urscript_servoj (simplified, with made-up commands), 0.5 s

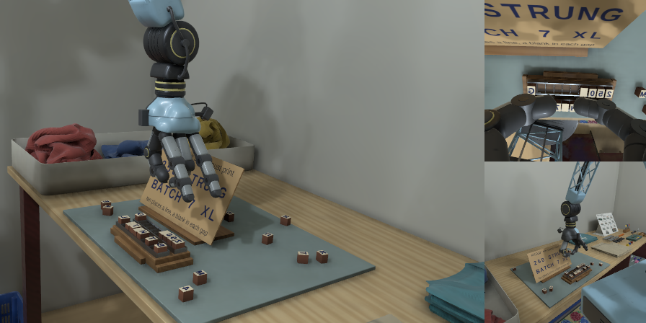R joints 12 27 15 127 -16 26 92, 568 41 135, 2 -4 -100, 25 -97 4, 19, tips 0 -22 158, 30 121 160, 0 20 161, -30 121 160. Torso joints 514. Base. Camera 288 -922 443, 40 88 -25, 92 -39 8
servoj([0.2087, 0.4736, 0.2669, 2.2235, -0.2848, 0.4571, 1.6019])
rq_move(223)
set_thumb([0.000, -0.022, 0.158])
set_index([0.030, 0.121, 0.160])
set_middle([0.000, 0.020, 0.161])
set_ring([-0.030, 0.121, 0.160])
set_torso([0.514])
set_base([0.000, 0.000, 0.0000])

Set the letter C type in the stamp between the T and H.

servoj([0.0416, 0.4806, 0.3080, 2.0035, -0.2429, 0.6738, 1.7479])
rq_move(222)
set_index([0.030, 0.124, 0.157])
set_ring([-0.030, 0.125, 0.157])
set_base([0.000, 0.000, -0.0001])
